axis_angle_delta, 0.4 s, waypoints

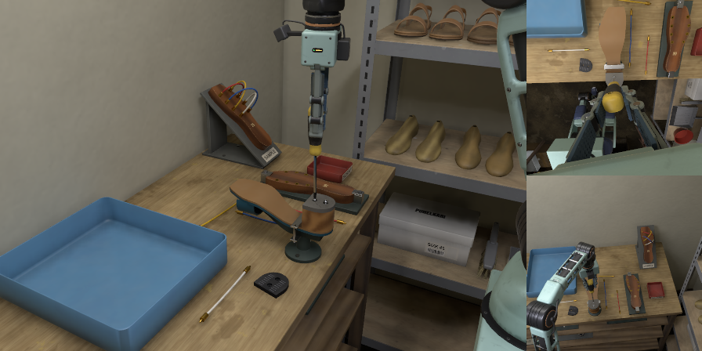R 459 -170 317, -1 -1 -100, 24 -97 0, 31. Base. Camera 127 677 657, 42 -79 -45, -88 -47 0

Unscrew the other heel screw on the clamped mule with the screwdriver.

position: 0.0 0.0 -0.5; rotation: 0.02 0.01 1.00 2.1; gripper: 2.1
